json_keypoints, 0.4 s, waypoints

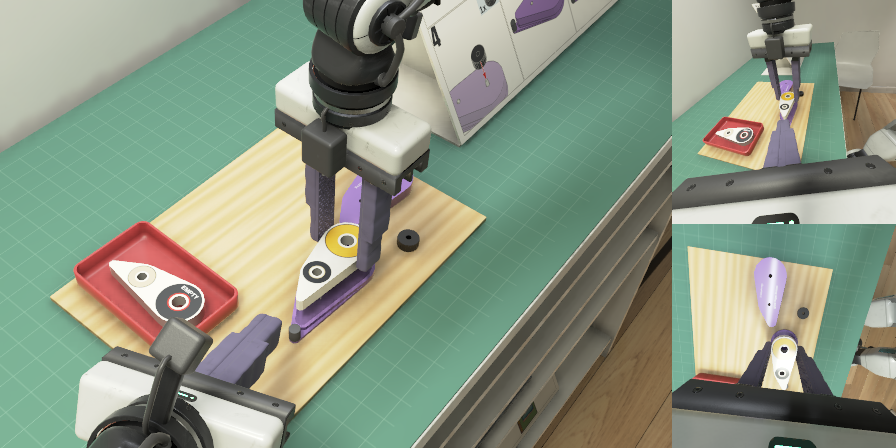R 462 -199 51, 0 0 -100, -91 42 0, 45. L 490 -44 97, -7 -87 -49, -100 7 0, 0. Base. Camera 346 326 652, 16 -66 -73, -97 -26 3
{"right": {"points": [462.5, -199.0, 171.1, 492.2, -213.1, 51.2, 432.8, -185.9, 51.1]}, "left": {"points": [497.9, 60.2, 155.1, 480.2, -43.5, 96.6, 500.1, -45.0, 96.6]}, "base": [0.0, 0.0, 0.000]}

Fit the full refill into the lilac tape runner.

{"right": {"points": [463.1, -199.8, 163.1, 487.7, -211.1, 43.0, 437.3, -187.9, 43.3]}, "left": {"points": [497.6, 59.9, 154.8, 480.6, -44.0, 96.3, 500.6, -45.3, 96.3]}, "base": [-0.2, 0.0, 0.000]}
